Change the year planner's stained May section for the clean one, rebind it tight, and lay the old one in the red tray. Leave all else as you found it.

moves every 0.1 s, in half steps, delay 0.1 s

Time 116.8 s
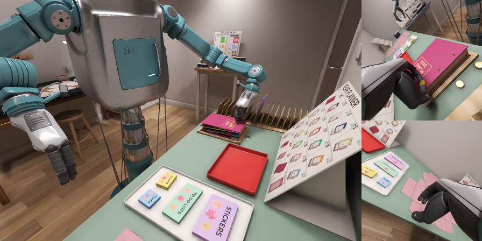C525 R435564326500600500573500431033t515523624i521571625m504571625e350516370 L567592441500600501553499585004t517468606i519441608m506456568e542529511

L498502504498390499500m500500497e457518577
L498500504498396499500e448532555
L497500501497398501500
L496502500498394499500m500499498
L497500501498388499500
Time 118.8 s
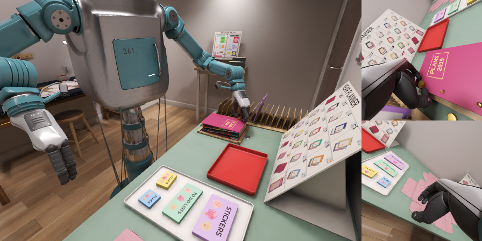C525 R435564327500600500573500431033t515523624i521571625m504571625e350516370 L567592442500600501485499599017t517475607i517431608m506456571e534533528

L503498499499600502500
L502496496497604501500m500500502
L498498495496608503500
L497498496499612502500t500495499i500505500
L495498496502614501500t501495499
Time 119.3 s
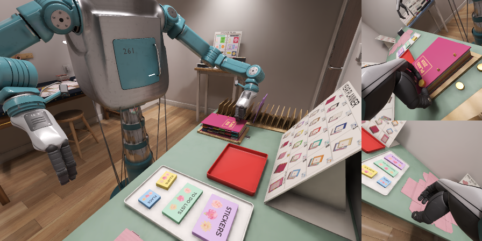C525 R435564327500600500573500431033t515523624i521571625m504571625e350516370 L567592441500600499572500569015t517474607i517433608m506456574e543529508

L497498496502614501500i501505500
L496500498502614501500i501505500
L497498501503598499500t500498500i501505500
L497496501503554499500t500498500i500505500
L500498500503518499500t500497500i500500499
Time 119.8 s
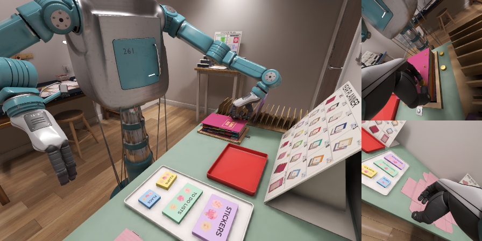C525 R435564326500600500573500431033t515523624i521571625m504571625e350516370 L566592441499600499600501493007t518469606i518439609m506456574e544522482

Lt500500499i500502499
Lt500497498i501506497m500500498
L500500500501482498500t501494497i502510495m500500497
L502500501501440498500t501492497i502510495m500500497
L504500502500402500500t501491497i502510495m500500497e508530610
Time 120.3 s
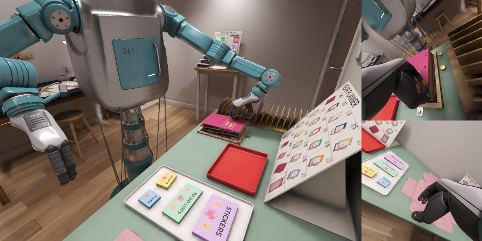C525 R435564326500600500573500431033t515523624i521571625m504571625e350516370 L566592441500600501600500508005t518468606i518440608m506456572e544523485

L504500502499388502500m500500497
L503500504499384502500m500500497
L503500504498384499500m500500497
L503500504498384499500
L500502504499388502500m500500497
